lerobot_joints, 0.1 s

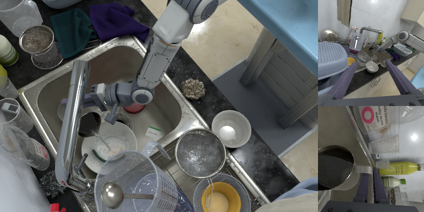R joints -6 74 78 46 -53 87, 969 -256 34, 82 -50 -28, 8 -39 92, 9. L joints 88 15 136 47 93 44, 464 317 294, 71 -65 -27, -55 -75 37, 80. Torso joints 691. Camera 944 184 825, -23 -32 -92, -82 57 1
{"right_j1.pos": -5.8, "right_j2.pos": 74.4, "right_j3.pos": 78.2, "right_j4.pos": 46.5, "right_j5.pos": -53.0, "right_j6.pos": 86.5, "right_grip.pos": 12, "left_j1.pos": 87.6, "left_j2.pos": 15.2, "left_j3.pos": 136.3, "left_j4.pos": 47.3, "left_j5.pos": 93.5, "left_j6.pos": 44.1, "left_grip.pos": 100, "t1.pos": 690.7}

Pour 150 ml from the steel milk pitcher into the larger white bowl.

{"right_j1.pos": -6.5, "right_j2.pos": 75.0, "right_j3.pos": 78.0, "right_j4.pos": 46.9, "right_j5.pos": -54.9, "right_j6.pos": 85.2, "right_grip.pos": 0, "left_j1.pos": 87.6, "left_j2.pos": 15.2, "left_j3.pos": 136.3, "left_j4.pos": 47.3, "left_j5.pos": 93.5, "left_j6.pos": 44.1, "left_grip.pos": 100, "t1.pos": 690.8}
